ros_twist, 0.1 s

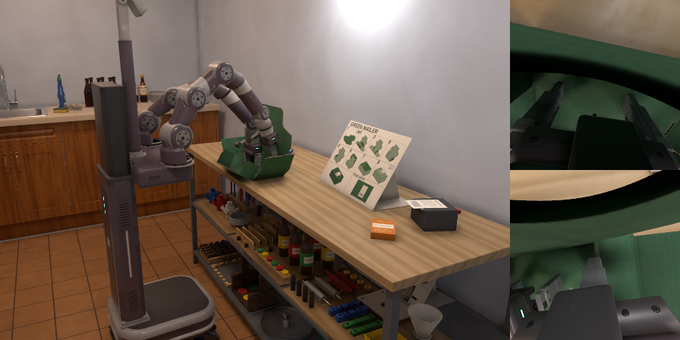R 541 -129 94, 34 0 -94, -1 -100 0, 0. L 506 21 15, 1 0 -100, 0 -100 0, 93. Base. Camera -478 -1796 602, 46 84 -28, 88 -48 -1

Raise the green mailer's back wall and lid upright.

right_twist: {linear: {x: -0.021, y: 0.007, z: -0.012}, angular: {x: 0.00, y: 0.00, z: 0.00}}
right_gripper: {position: 0.000}
left_twist: {linear: {x: 0.000, y: 0.000, z: 0.000}, angular: {x: 0.00, y: 0.00, z: 0.00}}
left_gripper: {position: 0.094}
cmd_vel: {linear: {x: 0.000, y: 0.000}, angular: {z: 0.00}}
